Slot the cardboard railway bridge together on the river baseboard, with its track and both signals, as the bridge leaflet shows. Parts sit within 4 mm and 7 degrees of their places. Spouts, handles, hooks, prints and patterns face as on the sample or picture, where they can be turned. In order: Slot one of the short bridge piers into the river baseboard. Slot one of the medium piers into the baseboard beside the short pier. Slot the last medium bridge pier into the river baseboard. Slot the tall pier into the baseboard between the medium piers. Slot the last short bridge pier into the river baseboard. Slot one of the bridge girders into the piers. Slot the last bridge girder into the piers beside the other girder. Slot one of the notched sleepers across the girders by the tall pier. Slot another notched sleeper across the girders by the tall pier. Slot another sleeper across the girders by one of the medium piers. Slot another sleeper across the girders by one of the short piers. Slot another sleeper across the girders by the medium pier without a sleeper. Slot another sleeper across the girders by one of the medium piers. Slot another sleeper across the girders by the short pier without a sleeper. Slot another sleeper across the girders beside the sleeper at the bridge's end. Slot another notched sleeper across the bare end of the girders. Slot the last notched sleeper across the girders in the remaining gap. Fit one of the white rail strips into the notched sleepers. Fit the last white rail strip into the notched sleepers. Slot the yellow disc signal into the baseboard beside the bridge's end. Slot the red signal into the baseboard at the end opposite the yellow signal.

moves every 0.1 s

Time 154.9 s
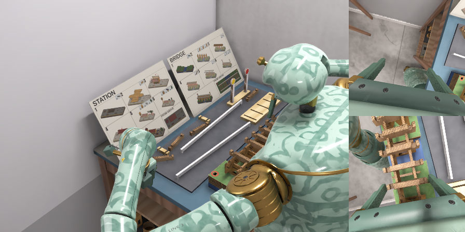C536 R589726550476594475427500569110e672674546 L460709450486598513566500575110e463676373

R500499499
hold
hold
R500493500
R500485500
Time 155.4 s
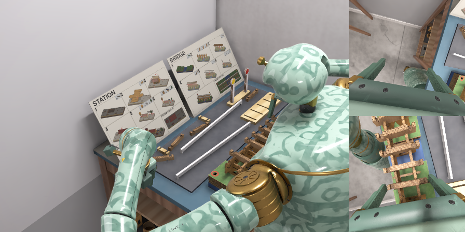C536 R589725550476594475428500569110e672674546 L460709450485598513566500575110e463676373

R498474500
R493468502501500499460
R477474508502501498460
R460487514503501497460
R451499517503501496460
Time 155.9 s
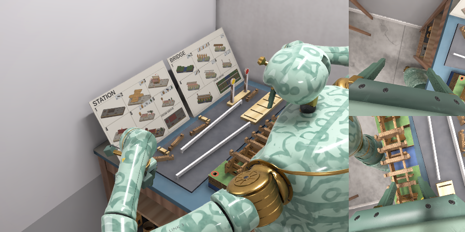C536 R580713553479595478428500570055e663666556 L460709450485598513566500575110e463676373

R450507518504502496465
R451512518505502496500e444475527
R451515518505502497500e442476521
R452516518506503497500e442481514
R453518518506503496500e441491511
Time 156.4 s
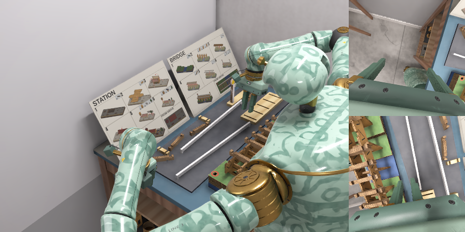C536 R554719564486598485431501572020e633653570 L460709450485598513566500575110e463676373

R453519517506502496500e440495506
R453521518506502496500
R454521517506502496500
R456525516505502496500
R454525517505502497500
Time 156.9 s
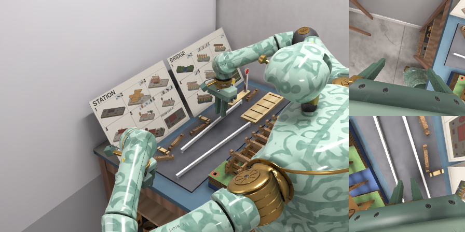C536 R530730573495600494433501575020e602654572 L460709450485598513566500575110e463676373

R456527517505502497500
R462527514505502498500
R470526511504501498500
R482521508
R492516504502500500500
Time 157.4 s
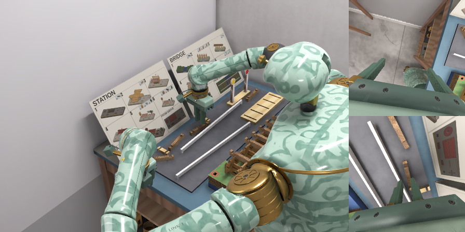C536 R513744580501600499435501576020e579665565 L460709450485598513566500575110e463676373

R498509503
hold
hold
hold
R500505500
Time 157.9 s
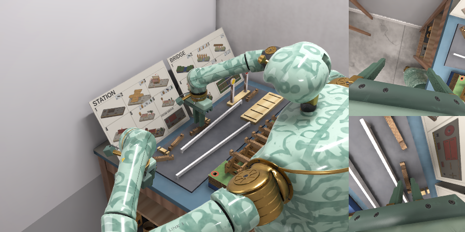C536 R512746581500600501435500576020e578666564 L460709450486598513566500575110e463676373

R500511500
R500515499
R501515499
R501512500
R500509500
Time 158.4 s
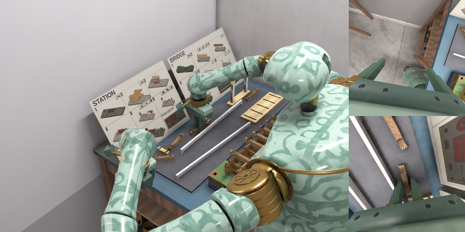C536 R512753581501600501435500576020e577671563 L460709450486598513566500575110e463676373

hold
hold
hold
R501500500500500500488
hold
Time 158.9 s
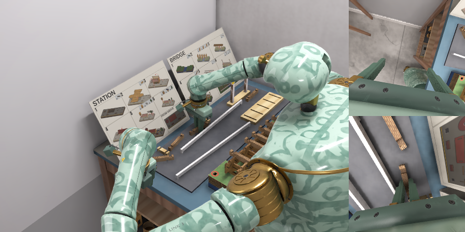C536 R512754581500600501435500576011e576672563 L460709450485598513566500575110e463676373

hold
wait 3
R501493500500501500500 L505497503500502500460
R502485499500502500500 L512495508500504500460
R508474499500506500500 L521494514500508500460
R516466498500511500500 L529495520500512500460
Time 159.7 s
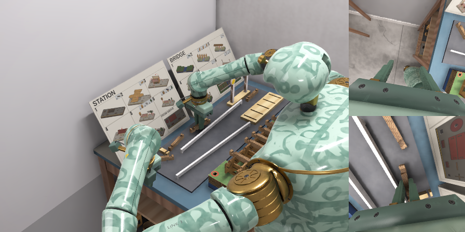C536 R513748581500600501439499579011e579668565 L465708453486598514571500571068e462676377

R527463497499515500500e530469515 L535497524500515500460
R536465496499517500500e539468515 L537498526500517500462
R541470495499519500500e540470512 L536499525500518500500
R541475494499519499500e542477509 L534499524500518500500
R541479494499519499500e539480506 L533500522500519500500
